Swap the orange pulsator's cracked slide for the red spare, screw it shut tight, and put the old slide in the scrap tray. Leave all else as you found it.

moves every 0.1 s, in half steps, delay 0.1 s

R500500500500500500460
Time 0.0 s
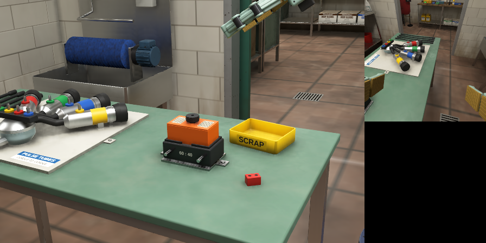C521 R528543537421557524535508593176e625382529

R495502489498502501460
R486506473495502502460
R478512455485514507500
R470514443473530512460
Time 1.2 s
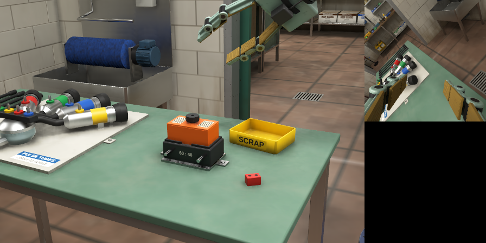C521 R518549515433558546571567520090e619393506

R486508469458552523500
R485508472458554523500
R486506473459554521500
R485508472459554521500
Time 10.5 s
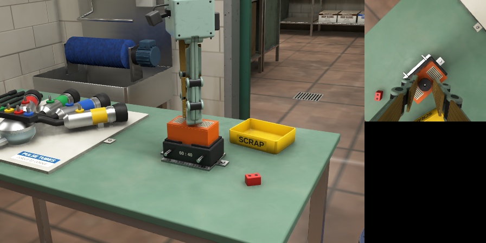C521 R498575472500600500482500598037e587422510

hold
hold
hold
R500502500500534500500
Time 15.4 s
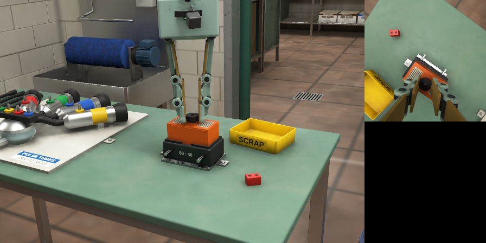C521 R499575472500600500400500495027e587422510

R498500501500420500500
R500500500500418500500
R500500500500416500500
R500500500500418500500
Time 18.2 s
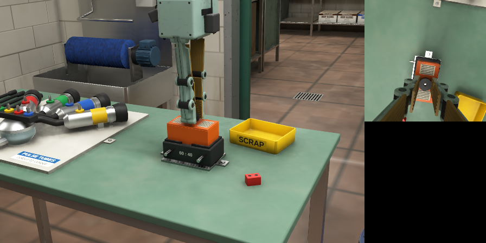C521 R499575472500600500539500592027e587422510

R498498501501422502500
R498498501501436502510
R498498501500466500500
hold
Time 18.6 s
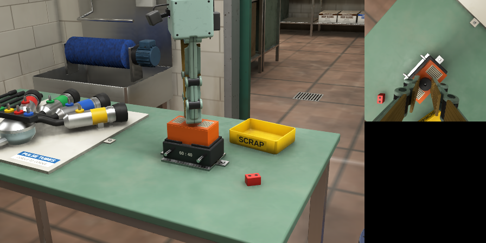C521 R499575472500600500485500599030e587422510

hold
hold
hold
R500500500500536500500
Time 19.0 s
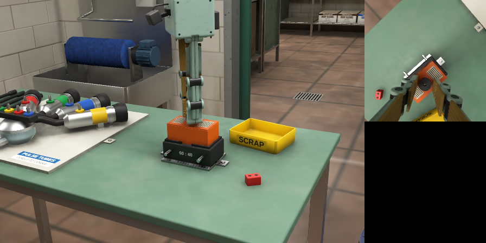C521 R499575472500600500481500598038e587422511

R500500500500570500500
R500500500500582500500
R500500500500582500500
R500500500502584499500
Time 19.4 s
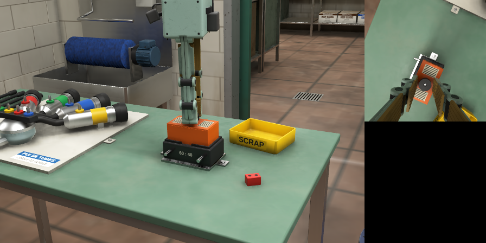C521 R499575472500600499529500596037e587422511

R500500500502584499500
R499502498500582500500
R502500499500582500500
R500500500500582500500
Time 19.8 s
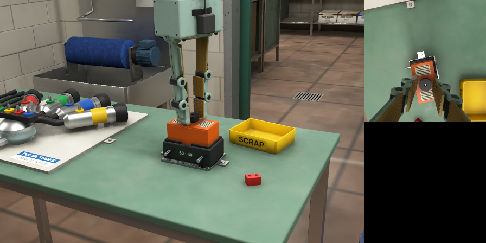C521 R499575472500600500580500560037e587422510

R500500500500582500500
R500500500500582500500
R500500500500582500500
R500500500500582500500
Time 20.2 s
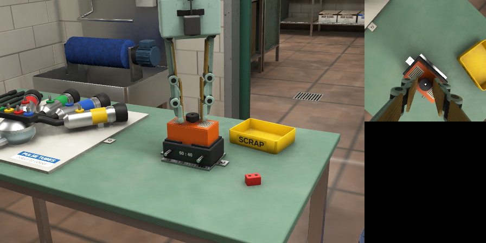C521 R499575472500600500600500502037e587422510

R500500500500582500500
R500500500500582500500
R500500500502584499500
R500500500502582499500
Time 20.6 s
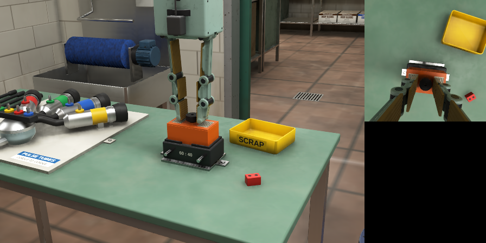C521 R499575472500600500582500443037e587422510

R499500498500582500500
R500500500500582500500
R500500500500582500500
R500500500500582500500
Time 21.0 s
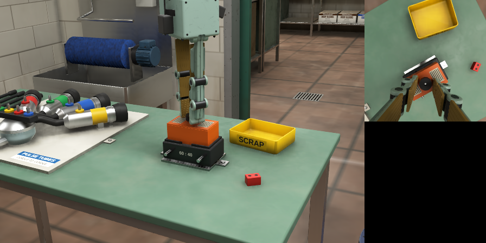C521 R499575472500600500534500406037e587422510

R500500500500582500500
R500500500500584500500
R500502500500582500500
R500500500500582500500
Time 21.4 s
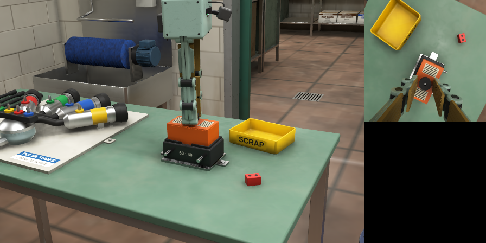C521 R499575472500600500472500404037e587422510

R500500500500582500500
R500500500500582500500
R500500500500582500500
R500500500500584500500
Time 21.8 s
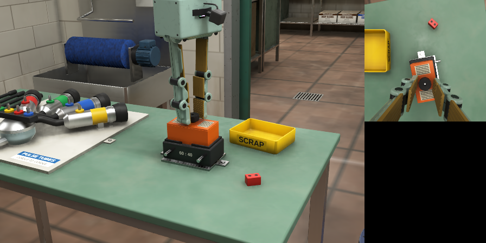C521 R499575472500600500421500438037e587422510

R500500500500584500500
R500500500500582500500
R500500500500582500500
R500500500500564500500
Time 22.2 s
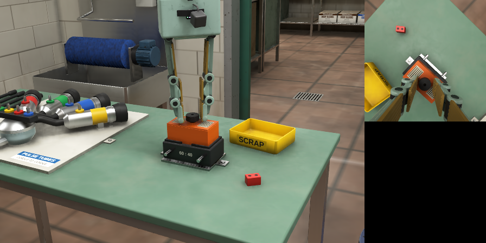C521 R498575472500600500400500496037e587422510

R500500500500530500500
hold
hold
R500500500500500500463
hold
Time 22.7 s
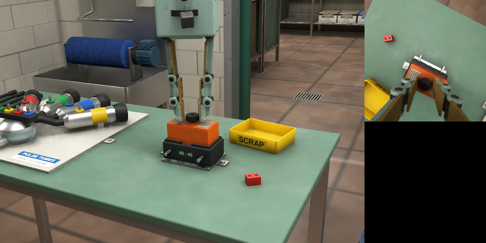C521 R499575472500600500402500518037e587422510

hold
hold
hold
hold
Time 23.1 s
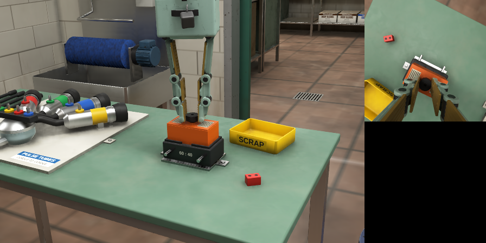C521 R499575472501600500402501518027e587422510

hold
hold
R500498500501464502500
R500498500500430500500
R498498501500418500500
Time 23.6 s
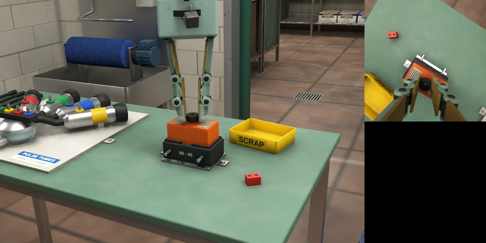C521 R499575472500600500400500500027e587422510

R498498501498418501500
R498498501498416501500
R500498500501416502500
R500498500501418502500
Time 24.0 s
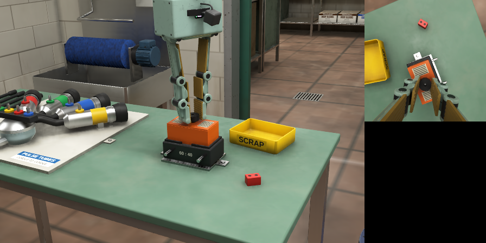C521 R499575472501600499419501441027e586422511

R498498501501418502500
R498498501500418500500
R498498501500418500500
R498498501500418500500
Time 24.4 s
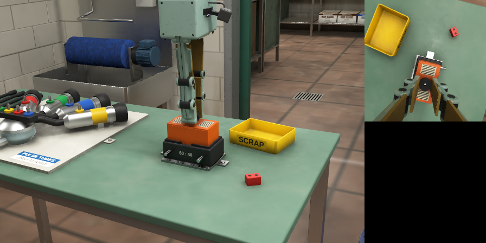C521 R499575472500600500468500405027e587422510

R498498501500418500500
R498498501500418500500
R498498501499418498500
R498498501499418498500
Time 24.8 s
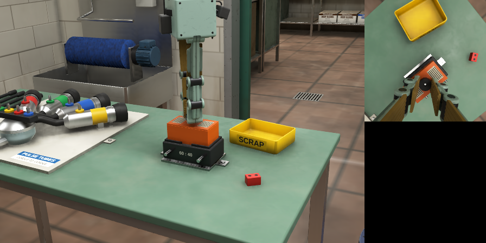C521 R499575472500600500530500405027e587422510

R498498501498416501500
R498498501498418501500
R498498501500418500500
R498498501500418500500
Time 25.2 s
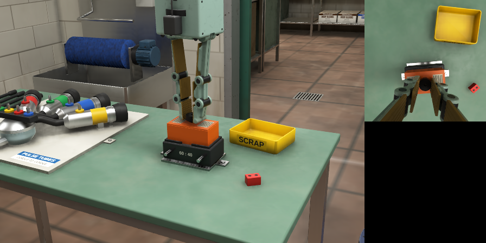C521 R499575472500600500580500440027e587422510

R498498501500418500500
R498498501500418500500
R500498500500418500500
R498498501500418500500
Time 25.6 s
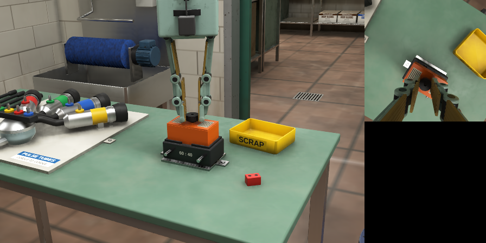C521 R499575472500600500600500498027e587422510

R498498501500416500500
R498498501500416500500
R500498500500418500500
R500498500501418502500
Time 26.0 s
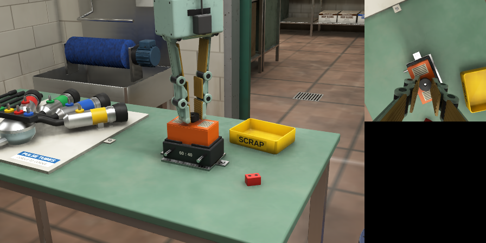C521 R499575472500600500582500557027e587422510

R500498500500418500500
R498498501500418500500
R498498501500418500500
R500498500501418502500
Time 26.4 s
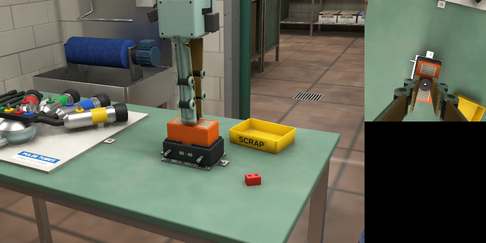C521 R499575472500600500533500594027e587422510

R500498500500418500500
R500498500500436500510
R498498501500468500500
hold
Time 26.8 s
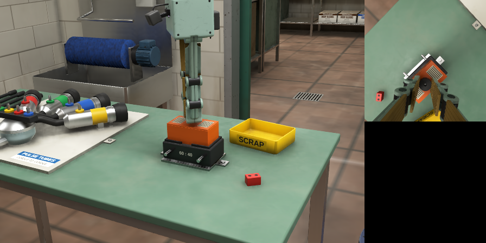C521 R499575472500600500482500598029e587422510

R500500500
hold
hold
hold
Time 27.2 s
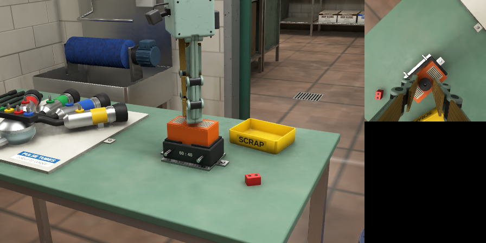C521 R499574472500600500481500598037e587422510

R500500500500536500500
R500500500500570500500
R500500500500582500500
R500500500500582500500
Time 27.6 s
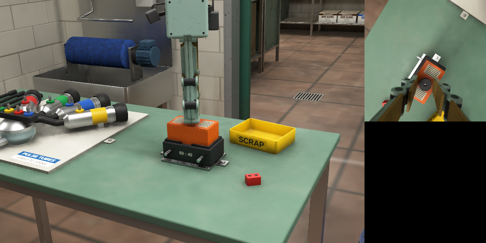C521 R499574472500600500514500599037e587422510

R500500500500582500500
R500500500500584500500
R500500500500582500500
R500500500500582500500
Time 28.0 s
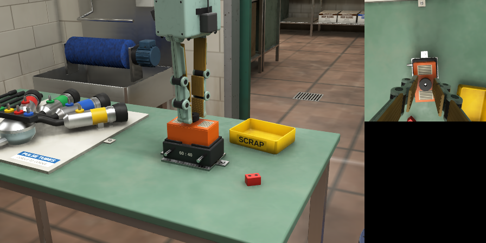C521 R499574472500600500570500572037e587422510

R500500500500582500500
R500500500500582500500
R500500500500582500500
R500500500502582499500
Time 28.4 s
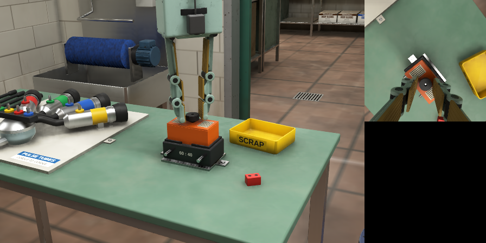C521 R499574472500600500598500518037e587422510

R500500500502582499500
R500500500500582500500
R500500500500582500500
R500500500500582500500
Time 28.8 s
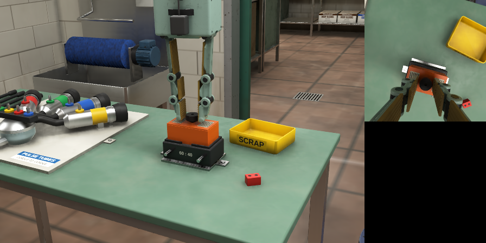C521 R499574472500600500590500457037e587422510

R500502500500582500500
R502500499500582500500
R500500500500582500500
R500500500500582500500
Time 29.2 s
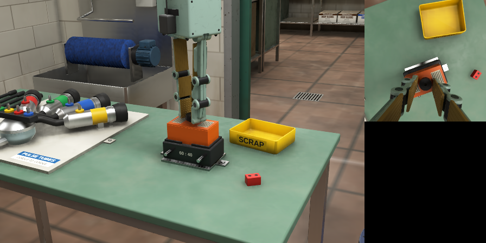C521 R499574471500600500548500412037e587422510

R500500500500582500500
R500500500500582500500
R500500500500582500500
R500500500500582500500
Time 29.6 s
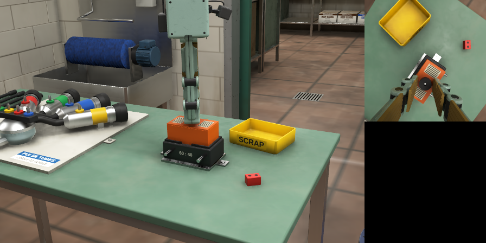C521 R499574472500600500488500401037e587422510

R500500500500582500500
R500500500500584500500
R500500500500582500500
R500500500500582500500
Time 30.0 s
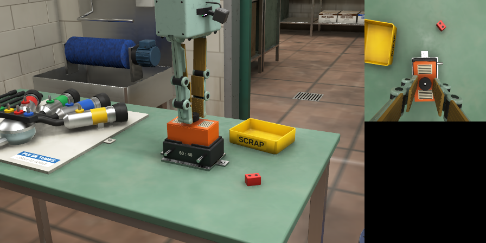C521 R499574472500600500432500427037e587422510

R500500500500582500500
R500500500500582500500
R500500500500582500500
R500500500500582500500
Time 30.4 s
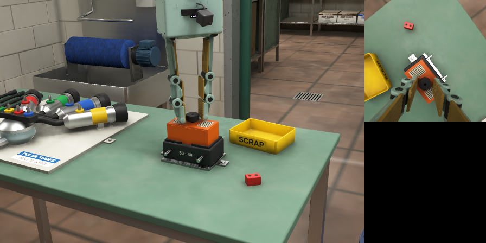C521 R499574472500600500402500480037e587422510

R500500500500564500500
R500500500500530500500
hold
R500500500500500500500
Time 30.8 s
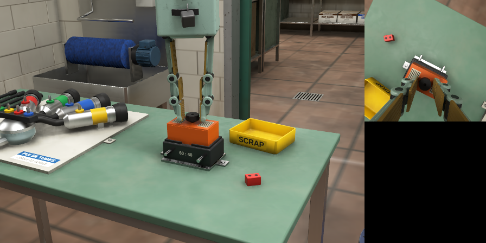C521 R499574472500600500401500517037e587422510

R500500500500500500463
hold
hold
hold
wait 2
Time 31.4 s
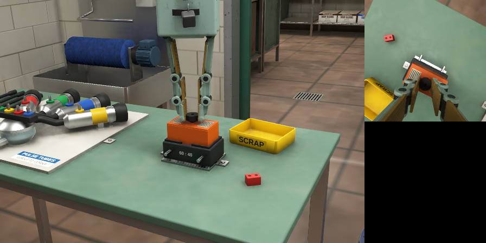C521 R499574472500600500401500517027e587421510

hold
hold
R499500498500466500500
R499500498500430500500
R498500501500416500500
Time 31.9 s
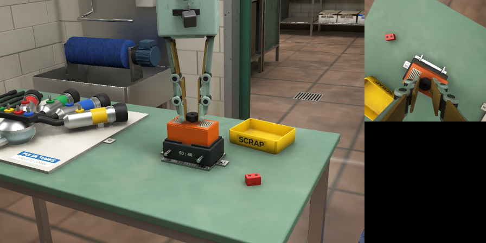C521 R499574472500600500400500508027e587422510

R498500501500418500500
R498500501500418500500
R499500498500416500500
R500500500500416500500
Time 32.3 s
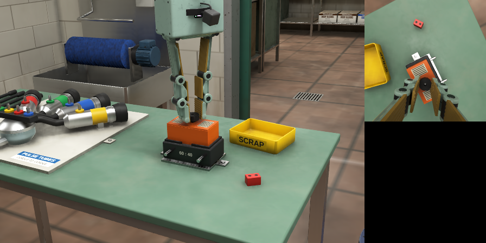C521 R499574472500600500414500448027e587421510

R500500500500416500500
R498500501500416500500
R500500500500418500500
R500500500500418500500
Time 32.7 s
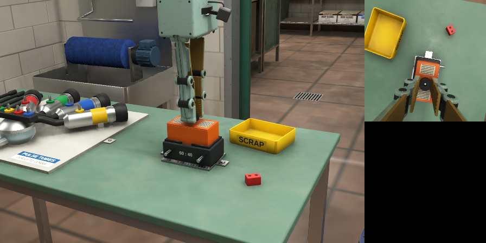C521 R499574472500600500469500405027e587421511

R500500500500418500500
R500498500500418500500
R500498500500418500500
R500498500500418500500
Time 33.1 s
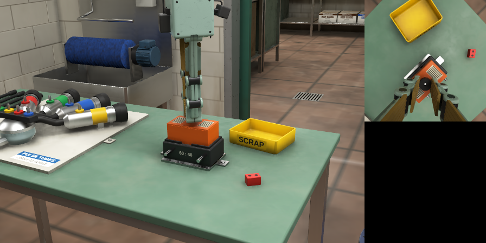C521 R499574472500600500523500403027e587421510

R500498500500418500500
R500498500500418500500
R500498500500416500500
R500498500500418500500
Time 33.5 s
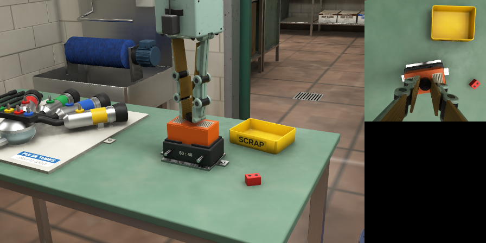C521 R499574472500600500575500434027e587422510

R500498500500418500500
R498498501500418500500
R498498501500418500500
R498498501500418500500
